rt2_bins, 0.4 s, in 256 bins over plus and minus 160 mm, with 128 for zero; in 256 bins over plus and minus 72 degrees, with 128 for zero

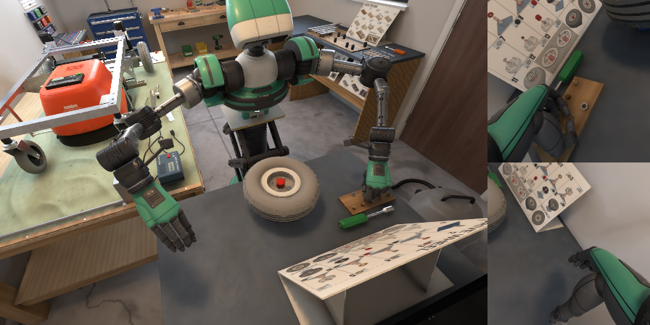R 584 -436 194, 0 0 -100, 89 46 0, 95, tips 15 -8 124, 21 102 126, 4 102 125, -12 103 122, -27 100 104. L 587 192 8, 1 -1 -100, -85 53 -1, 2, tips 18 -34 106, 19 -57 108, 6 -44 65, -10 -41 58, -21 -41 52. Base. Camera 939 -349 690, -70 20 -69, 34 94 -7

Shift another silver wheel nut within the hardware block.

0 128 128 128 128 128 128 2 128 128 128 128 128 128 128 128 128 128 128 128 128 128 128 128 128 142 128 128 128 254 128 128 128 128 128 128 128 128 128 128 128 128 128 128 128 128 128 128
